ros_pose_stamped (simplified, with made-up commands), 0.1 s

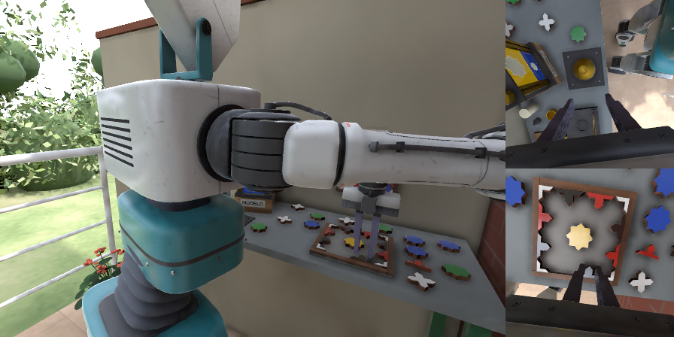R 445 -238 37, 0 0 -100, 28 -96 0, 23. L 298 267 190, 0 0 -100, -95 -30 0, 70. Base. Camera -179 -454 390, 67 71 -22, 73 -69 2
right_pose: {position: {x: 0.4447, y: -0.2376, z: 0.0374}, orientation: {x: -0.990, y: -0.141, z: 0.000, w: 0.001}}
right_gripper: {position: 0.0233}
left_pose: {position: {x: 0.2976, y: 0.2671, z: 0.1897}, orientation: {x: 0.808, y: -0.590, z: 0.001, w: 0.000}}
left_gripper: {position: 0.0696}
base: {forward: 0.0000, left: 0.0000, turn_left: 0.000}

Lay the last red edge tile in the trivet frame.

right_pose: {position: {x: 0.4641, y: -0.2587, z: 0.0444}, orientation: {x: -0.992, y: -0.123, z: 0.000, w: 0.001}}
right_gripper: {position: 0.0283}
left_pose: {position: {x: 0.2976, y: 0.2670, z: 0.1896}, orientation: {x: 0.808, y: -0.590, z: 0.000, w: 0.001}}
